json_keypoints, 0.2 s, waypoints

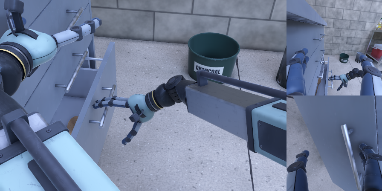R 747 -151 174, 54 58 -62, 61 24 76, 126, tips 0 -75 146, 12 73 147, -12 74 147. L 643 19 613, 66 -75 -7, -75 -66 3, 126, tips 0 75 145, 12 -74 147, -12 -74 147. Camera 88 238 910, 61 -47 -64, -60 -80 1
{"right": {"points": [683.0, -220.4, 247.4, 703.1, -168.9, 118.2, 791.8, -133.4, 228.8], "thumb": [0.0, -75.0, 145.5], "index": [11.5, 72.5, 147.1], "middle": [-11.5, 73.6, 146.7]}, "left": {"points": [563.9, 108.7, 621.8, 587.6, -29.6, 615.3, 697.5, 66.6, 611.4], "thumb": [0.0, 75.2, 145.4], "index": [11.5, -74.1, 146.5], "middle": [-11.5, -74.1, 146.5]}}

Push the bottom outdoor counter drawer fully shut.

{"right": {"points": [736.9, -165.8, 245.7, 758.0, -114.1, 116.8, 845.7, -78.6, 228.1], "thumb": [0.0, -74.9, 145.6], "index": [11.5, 76.6, 145.4]}, "left": {"points": [563.9, 108.9, 621.5, 587.5, -29.4, 615.0, 697.5, 66.7, 611.1]}}
